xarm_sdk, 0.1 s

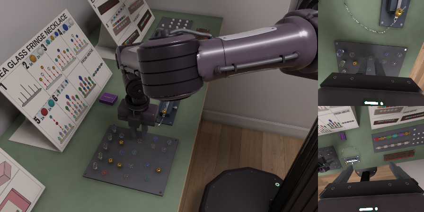R 539 -165 361, 0 0 -100, 0 -100 0, 110. L 470 212 36, 0 0 -100, -100 -10 0, 21. Camera 206 757 724, 25 -68 -68, -94 -35 1
right.set_servo_cartesian([539.3, -165.0, 360.6, 179.9, 0.1, 0.0])
right.set_gripper_position(850)
left.set_servo_cartesian([469.8, 211.9, 36.0, -179.9, 0.1, -84.5])
left.set_gripper_position(165)

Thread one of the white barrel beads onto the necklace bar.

right.set_servo_cartesian([539.3, -164.9, 360.6, 180.0, 0.1, -0.1])
left.set_servo_cartesian([468.9, 211.4, 25.2, -179.9, 0.2, -84.5])
